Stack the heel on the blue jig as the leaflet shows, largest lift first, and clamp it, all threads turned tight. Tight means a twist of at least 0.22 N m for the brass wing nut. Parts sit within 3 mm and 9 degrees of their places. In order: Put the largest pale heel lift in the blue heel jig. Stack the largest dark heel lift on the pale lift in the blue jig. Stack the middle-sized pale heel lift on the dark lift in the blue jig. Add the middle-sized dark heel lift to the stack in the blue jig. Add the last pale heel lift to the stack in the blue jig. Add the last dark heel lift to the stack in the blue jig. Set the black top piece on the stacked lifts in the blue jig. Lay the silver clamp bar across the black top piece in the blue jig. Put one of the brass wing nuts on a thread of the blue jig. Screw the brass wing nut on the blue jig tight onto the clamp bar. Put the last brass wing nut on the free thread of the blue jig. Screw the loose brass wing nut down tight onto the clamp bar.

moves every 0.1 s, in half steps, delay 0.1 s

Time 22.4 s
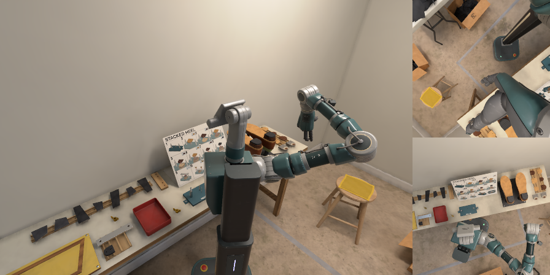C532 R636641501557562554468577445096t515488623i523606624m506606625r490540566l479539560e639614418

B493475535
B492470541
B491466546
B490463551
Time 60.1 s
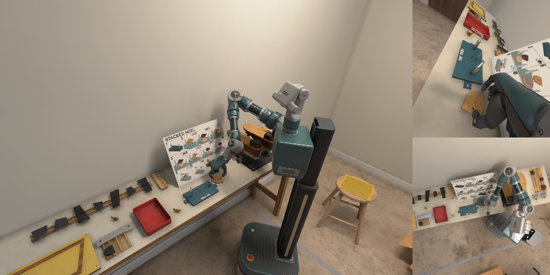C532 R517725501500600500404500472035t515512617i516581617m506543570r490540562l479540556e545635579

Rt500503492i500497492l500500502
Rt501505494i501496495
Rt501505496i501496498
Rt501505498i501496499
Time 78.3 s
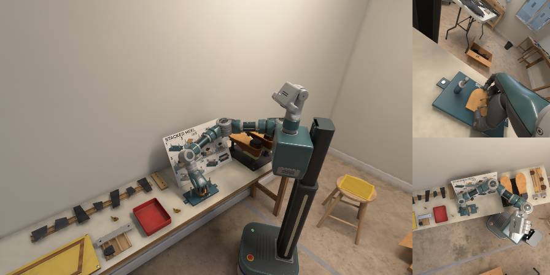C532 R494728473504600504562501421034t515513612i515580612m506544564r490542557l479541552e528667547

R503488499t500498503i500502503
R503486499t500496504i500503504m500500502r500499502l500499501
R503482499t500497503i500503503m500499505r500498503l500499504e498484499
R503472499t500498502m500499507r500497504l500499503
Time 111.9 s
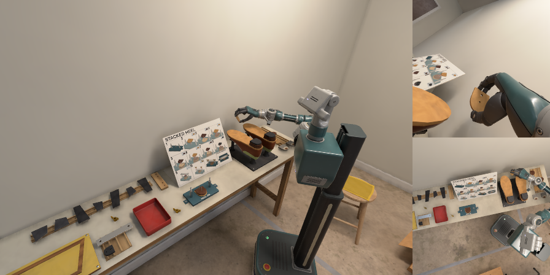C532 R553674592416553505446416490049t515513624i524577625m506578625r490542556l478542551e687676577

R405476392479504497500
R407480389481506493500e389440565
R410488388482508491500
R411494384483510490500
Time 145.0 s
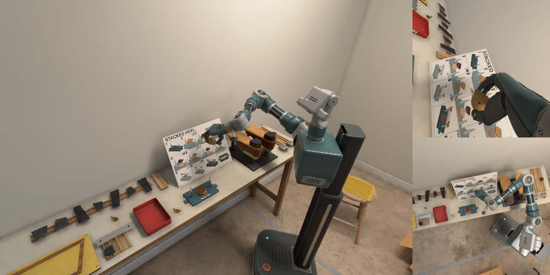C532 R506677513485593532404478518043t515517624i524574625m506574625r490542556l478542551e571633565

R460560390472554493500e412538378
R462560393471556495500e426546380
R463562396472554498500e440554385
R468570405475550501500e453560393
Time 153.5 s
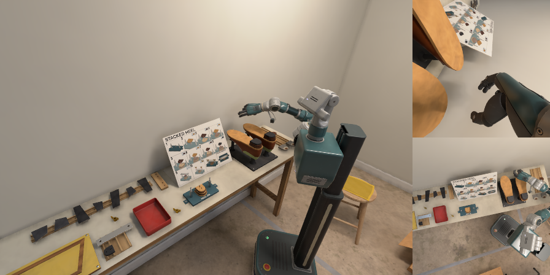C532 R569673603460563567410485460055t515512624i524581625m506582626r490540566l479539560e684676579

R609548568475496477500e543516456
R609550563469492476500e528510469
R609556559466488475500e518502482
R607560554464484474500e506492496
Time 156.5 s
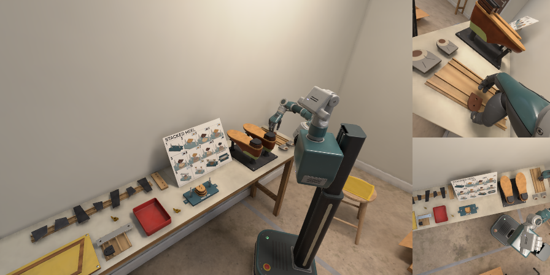C532 R636723635501600500421500439055t515512624i524581625m506582626r490540566l479539560e685671580

R499522497
R499514497
R499506497
hold
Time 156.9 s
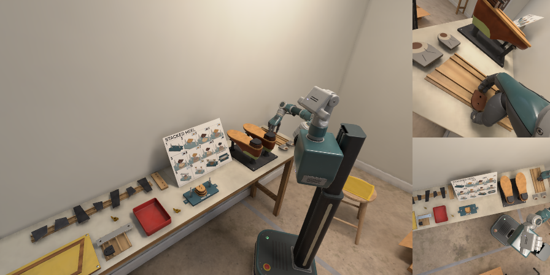C532 R636728635500600500421500438055t515512624i524581625m506582626r490540566l479539560e685672580

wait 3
Rt500505500i500495500m500495500
hold
Rt500505500i500495500m500495500
Rt500504500i500495500m500495500
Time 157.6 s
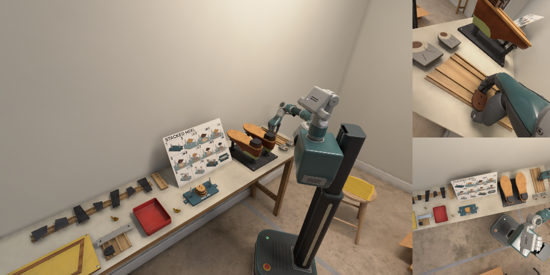C532 R636729635500600500421500438048t515515624i524578625m506578626r490540566l479539560e685672580

Rt500504500i500495500m500495500
Rt500504500i500495500m500495500
Rt500501500i500499500m500499500
Rt501506499i500498499m500498499r500500499l500500499
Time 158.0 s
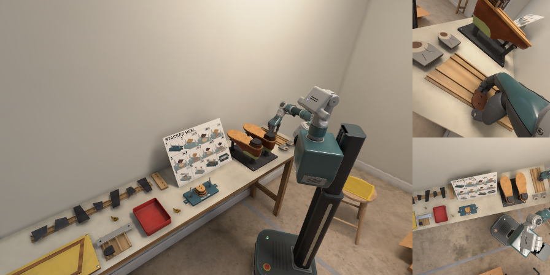C532 R636729635500600500421500438041t515517624i524573626m506573626r490540566l479539560e685672580

Rt501510498i499496499m500496498r500500497l501500497
Rt501512498i499495499m500495498
R499490497r500500497l501501497
R497476496i500493499m500494498r500500497l501500497
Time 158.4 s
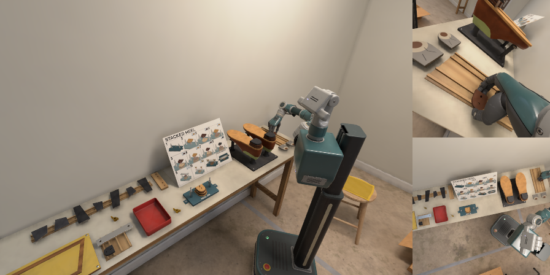C532 R636729635500600500421500439040t515519624i524573625m506573625r491540563l479539557e685672580

R492448494503500504500l500500498
R479416488505504507500t500511498m500494499r500500497l500500498
R459396478513508515500e521502484
R434394466520514523500i499495499r499500497l500501498e526520475
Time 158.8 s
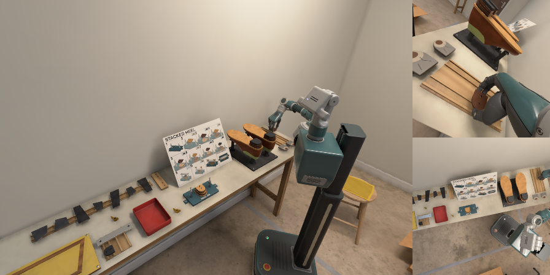C532 R633716634497600503420499440039t515518624i524573625m506573625r491540560l479539554e687671579

R414404457528518529500
R402418451533522533500
R394432447535522534500r500501499l500501499
R391436446535522532500
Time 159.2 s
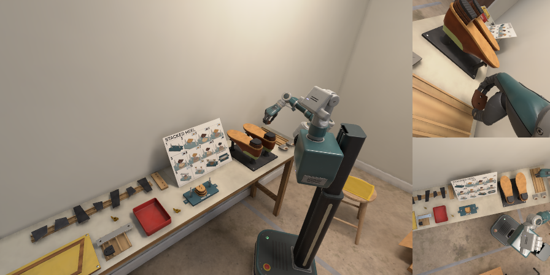C532 R615698627480595524414494450039t515518624i524573625m506573625r490540558l479540552e693675572

R388438442535520532500e505526485
R387440439536518531500t501512498r500501499l500501499e498520495
R385442434533514529500e489508508
R386442428529510527500e478496523
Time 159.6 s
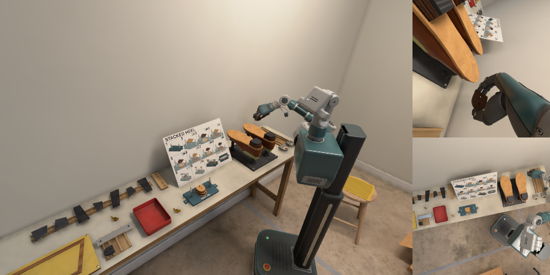C532 R590683615465578552409486461039t515518624i524573625m506573625r490541557l478542551e694680569

R388446424524506525500r500502499e467488537
R392448420520502523500e455484547
R392450415514498522500e442478556
R395454410510496520500e429472561
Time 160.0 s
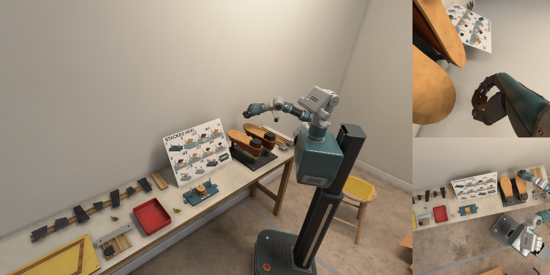C532 R570673602457564563411479460039t515518624i524573625m506573625r490543556l478542551e688678575

R397460404506496516500e415460566
R402466400500498513500e398442564
R405474392494500508500e379428562
R410482388488504503500e363410554
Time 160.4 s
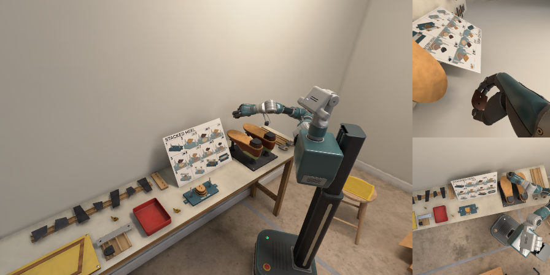C532 R549665583449558564414471458039t515518624i524573625m506573625r490543556l478542551e671669589

R414490383483508499500
R418500379478510494500
R425510375474514490500e325396494
R429516375472520489500e320402469
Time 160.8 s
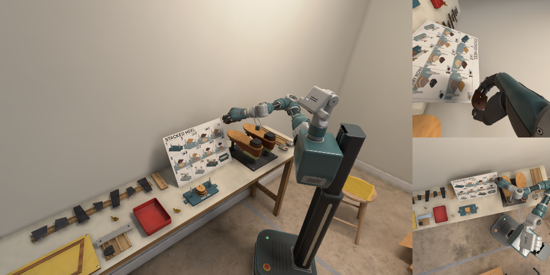C532 R532665560454567558411468467039t515518624i524573625m506573625r490543556l478542551e640649598

R433522375470526488500e318416444
R435530376470532488500e322436423
R439536378470536488500e332458406
R442540379469540490500e346478395
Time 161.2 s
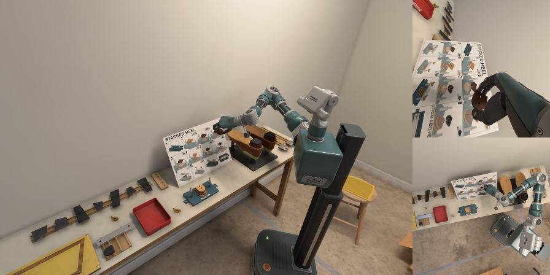C532 R519671536471582550405471491039t515518624i524573625m506573625r490543556l478542551e603631588

R446544381469544490500e362498390
R447548384470546492500e377514386
R448552386469548494500t502512498e393528385
R452554388469550496500e410538388
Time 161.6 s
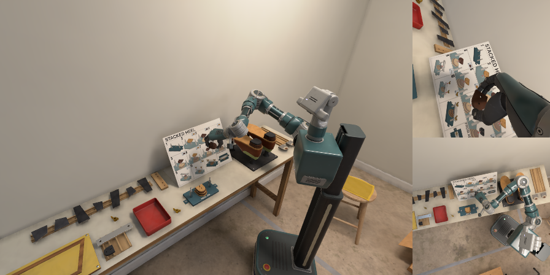C532 R508681512490592537406480526039t515518624i524573625m506573625r490543556l478542551e574629566

R453554389468550498500e423546388
R454554392467550500500
R458560398470548503500
R463568407473544505500
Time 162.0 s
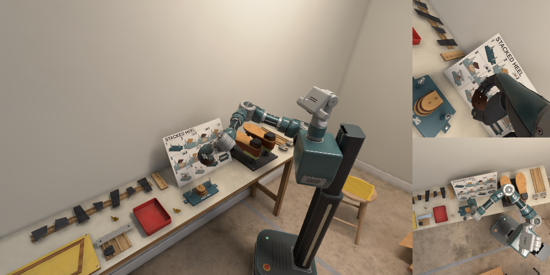C532 R497694487502599513423493564039t516518624i524573625m506573625r490543556l478542551e555641538

R469576421477536507500
R478584440481526507500e481558438
R488578465489516504500e491546463
R496560485496508503500
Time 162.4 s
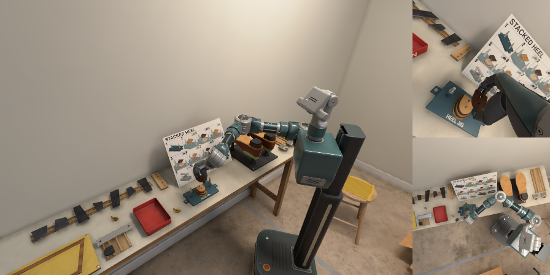C532 R492708475501600501437500578039t516518624i524573625m506573625r490543556l478542551e551651527

R500536496e496534494
R501514498499500502500
hold
hold
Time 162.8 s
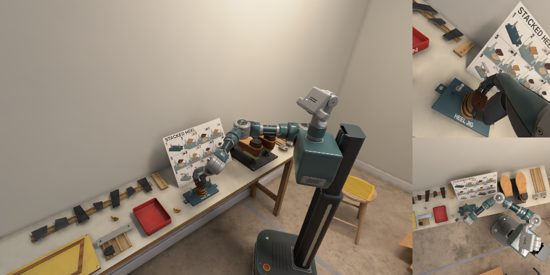C532 R491715474500600500439500579039t516518624i524573625m506573625r490543556l478542551e550657524

Rt500511498
hold
hold
R504500500
R506500501
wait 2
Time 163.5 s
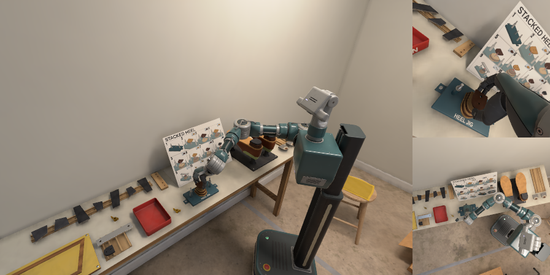C532 R492715474500600500439500579039t515518624i524573625m506573625r490543556l478542551e550657525

hold
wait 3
R502506501
R503514504
R503516504
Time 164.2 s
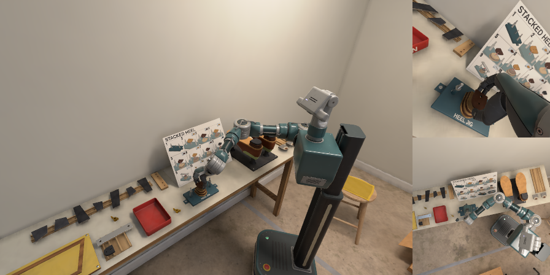C532 R492716474500600500439500579039t515518624i524573625m506573625r490543556l478542551e550657525

R502510501
R501506498
R501506498e502516501
Re499516497
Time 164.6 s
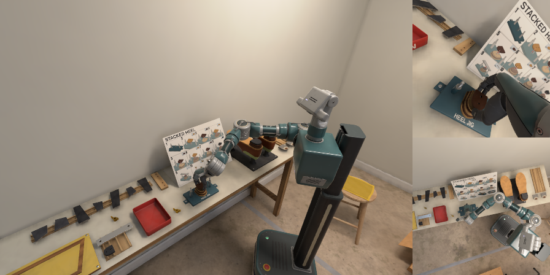C532 R492718474500600500439500579039t515519624i524573625m506573625r490543556l478542551e550659525

hold
hold
hold
hold
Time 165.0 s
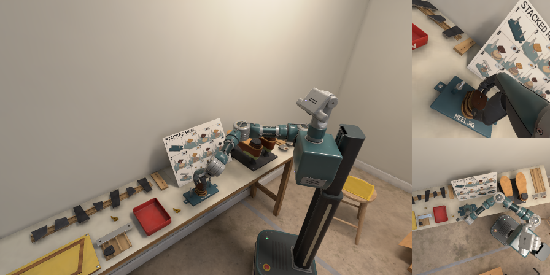C532 R492718474500600500439500579039t515519624i524573625m506573625r490543556l478542551e550660525

R503502499
hold
R503502499
hold
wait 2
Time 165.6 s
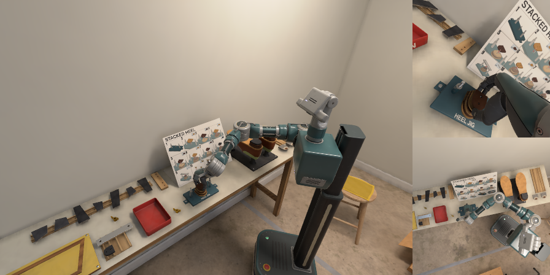C532 R492719475500600500439500579039t515519624i524573625m506573625r490543556l478542551e550661525

Rt500506499i500497499m500497499
Rt500499500i500499500m500499500
Ri500501500m500501500
Rt500499500i500502500m500502500
Rt500498500i500502500m500502500
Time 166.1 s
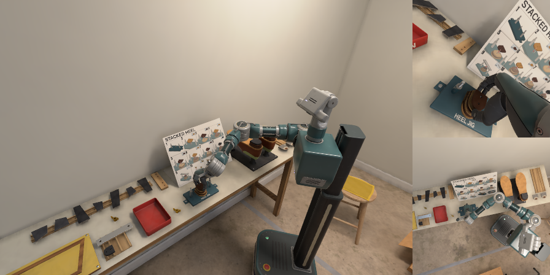C532 R492719475500600500439500579042t515517624i524574625m507574626r490543556l478542551e550661525

Rt500497500i500503500m500503500
Rt500496500i500504500m500504500
Rt500498500m500504500r500499502l500500503
Rr500498506l501498505
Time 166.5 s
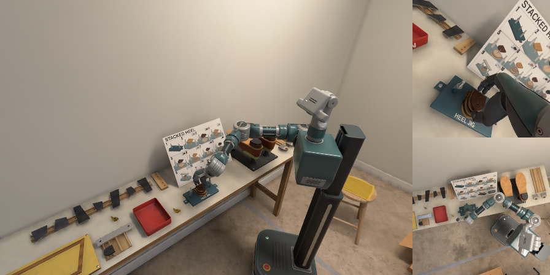C532 R492719474500600500439500579049t515514624i524578625m507578626r490543556l478542551e550661525

Rr500498505l500499503
R501492498r500497504l501498505
R501480498r500498503
R503454499500498504500r500499503l501499504
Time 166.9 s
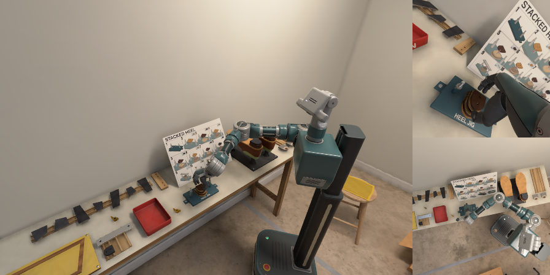C532 R492717474500600500439500579051t515513624i524579625m507580626r490539562l479539557e550660525

R504424500500498509500
R504398500499496521500r500500502e506448525
R507386499498492537500r500501501e511436536
R512386499496488551500r500501501
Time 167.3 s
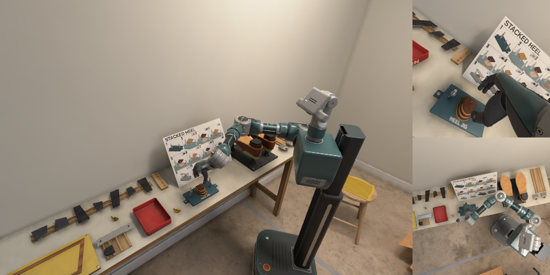C532 R492702474490599499437494578051t515513624i524579625m507580626r490539565l479539559e551654528

R513396500493486561500r500501501
R513408500490484566500
R511414501490484568500
R509422500489484565500e519480544
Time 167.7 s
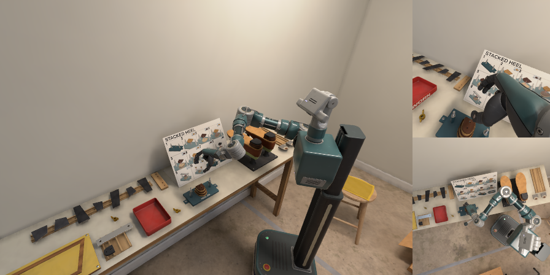C532 R493681474450586492437471572051t515513624i524579625m507580626r490540566l479539559e554644538

R507430499489486561500e516484536
R507444499490488548500e512494530
R505462498491492533500e507500517
R503480499496496518500
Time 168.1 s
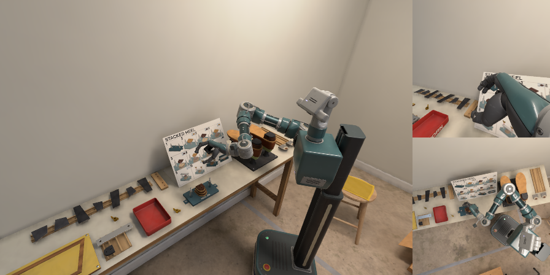C532 R493667474423560480446453570051t515513624i524579625m507580626r490540566l479539559e558641546

R502492496498498508500
hold
hold
hold
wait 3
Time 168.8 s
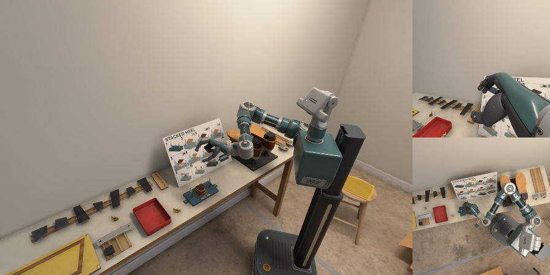C532 R493665474420555478448451570051t515513624i524579625m507580626r490540566l479539559e558641547

hold
B502501500
B505506500
B510513500
B515520500
B521527500
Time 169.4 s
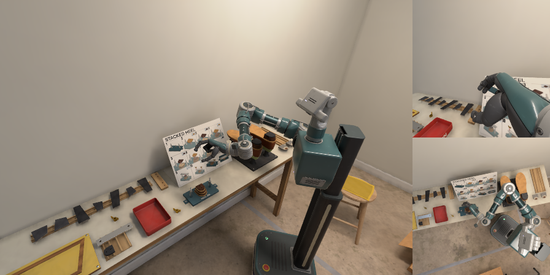C532 R491665473420555478448451570051t515513624i524579625m507580626r490540566l479539559e556641545

B526533500
B530539499
B534544499
B537549499
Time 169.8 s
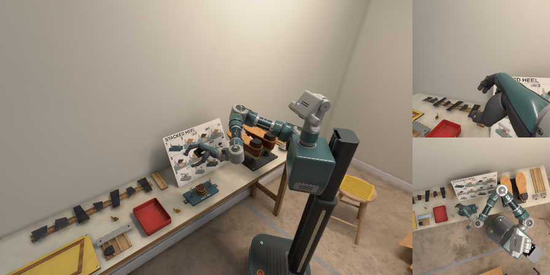C532 R478665463420556478448451570051t515513624i524579625m507580626r490540566l479539559e544641535

B540553500
B542556500
B545558499
B546559499
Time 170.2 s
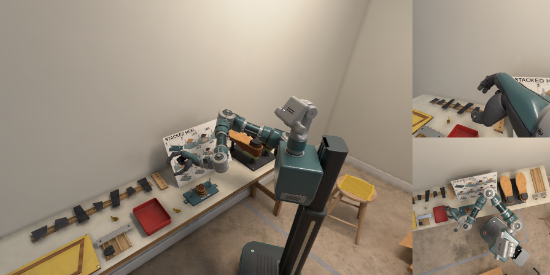C532 R458665447420556479448451570051t515513624i524579625m507580626r490540566l479539559e523641519

B547560499
B546561499
B546560499
R502500496 B545558499
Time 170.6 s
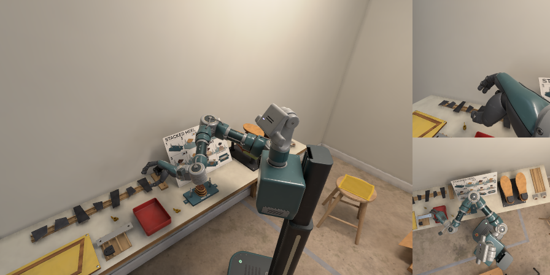C532 R434665428420556479448451570051t515513624i524579625m507580626r490540566l479539559e500641501

B543555500
B540552500
B537548500
B533544499
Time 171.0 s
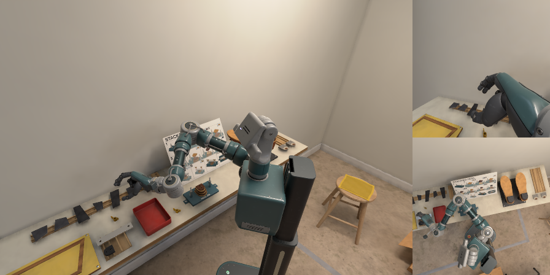C532 R411665411420556479448451570051t515513624i524579625m507580626r490540566l479539559e477641483

B529538499
B525533499
B520526500
B515520500
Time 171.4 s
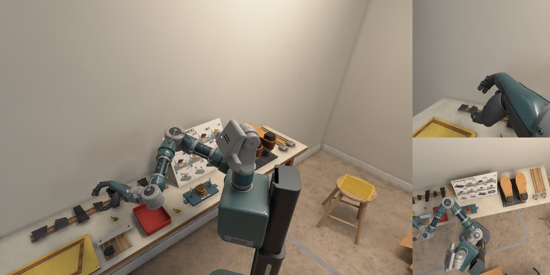C532 R395665398420556479448451570051t515513624i524579625m507580626r490540566l479539559e462641471

B510512500
hold
hold
hold
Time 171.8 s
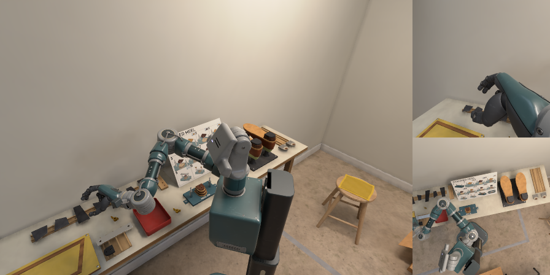C532 R389665394420556479448451570051t515513624i524579625m507580626r490540566l479539559e456641466

hold
hold
hold
hold
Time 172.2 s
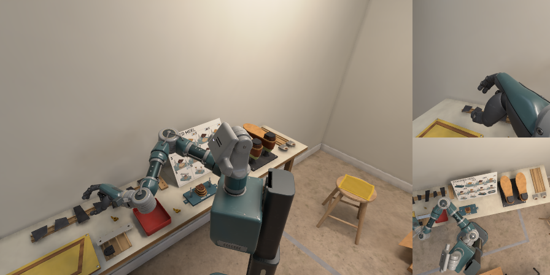C532 R390665394419555479448451570051t515513624i524579625m507580626r490540566l479539559e456641467

hold
hold
R502508496503492495500
R502518496503484488500
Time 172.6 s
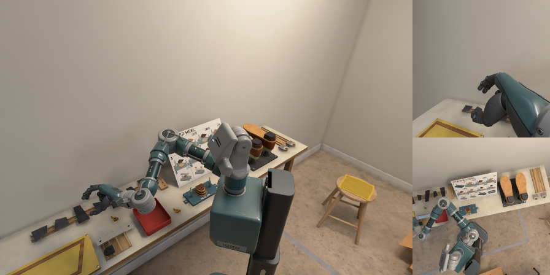C532 R390665394420556479448451570051t515513624i524579625m507580626r490540566l479539559e456641466

R503536499509468477500
R504552497513454468500e534502563
R502564496520442463500e540496566
R502570492525436461500e537490553
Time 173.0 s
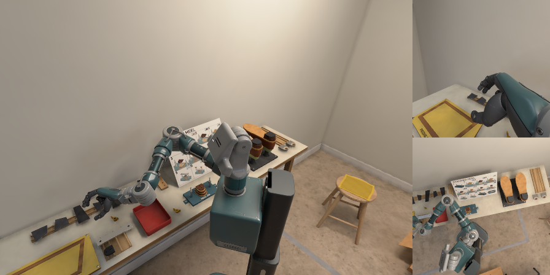C532 R390674393437570466425458551051t515513624i524579625m507580626r490540566l479539559e460642474

R503574490533434463500
R503576488537432464500
R504574487541432471500
R504576487542434473500e490458466
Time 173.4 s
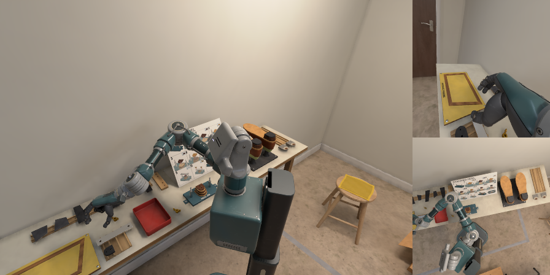C532 R392690392474590464404474503051t515513624i524579625m507580626r490540566l479539559e465639481

R505576485544436481500e480458448
R503576484544438488500e472478442
R507582486539444492500e469508450
R507586490533454496500e469528458
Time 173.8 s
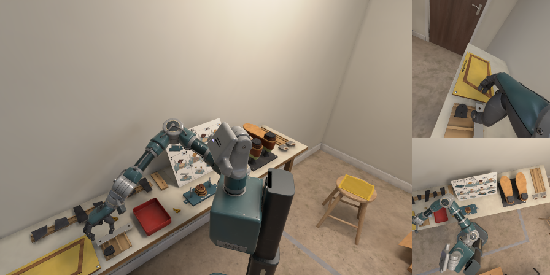C532 R393706390497599487410492457051t515513624i524579625m507580626r490540566l479539559e462632473

R505572494521472497500e476532471
R504550495511486501500e485526484
R504526497
hold
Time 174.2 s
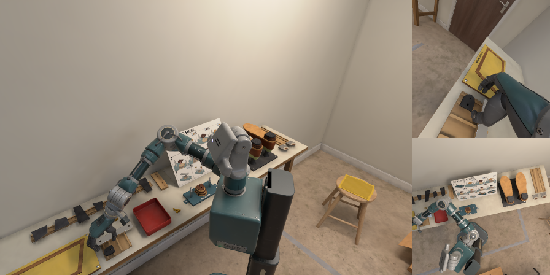C532 R394719389500600500419500441051t515513624i524579625m507580626r490540566l479539559e457637466

hold
hold
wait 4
R508510488500496500500
R513520482500494500500e492528498
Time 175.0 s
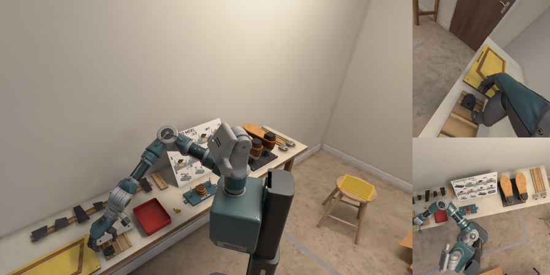C532 R394720389499600500419499441051t515513624i524579625m507580626r490540566l479539559e457637466

R513524482501494498500e493532501
R508520488e496530505
R503520493500498500500
R502526496
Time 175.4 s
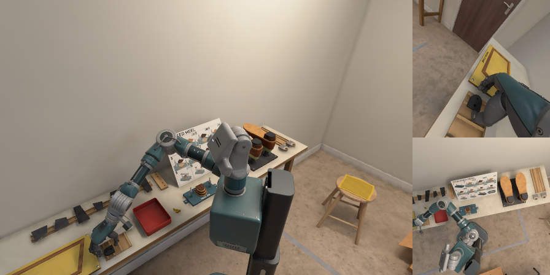C532 R396724387500600500421500438051t515513624i524579625m507580626r490540566l479539559e455642466

R501522498
R503516499
R504506497
hold
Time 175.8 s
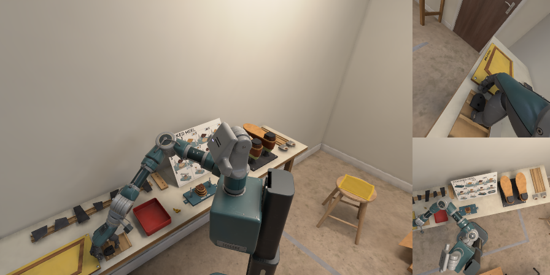C532 R396728387500600500422500438051t515513624i524579625m507580626r490540566l479539559e455646466

hold
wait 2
R501500498t500505500i500495500m500494499
hold
Rt500505500i500495500m500495500
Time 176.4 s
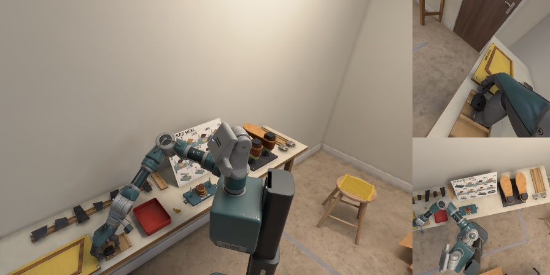C532 R396728387500600500422500438046t515515624i524577625m507577625r490540566l479539559e455646466

Rt500504500i500496500m500496500
Rt500504500i500496500m500496500
Ri500496500m500495500
Rt500499500i500496500m499500500
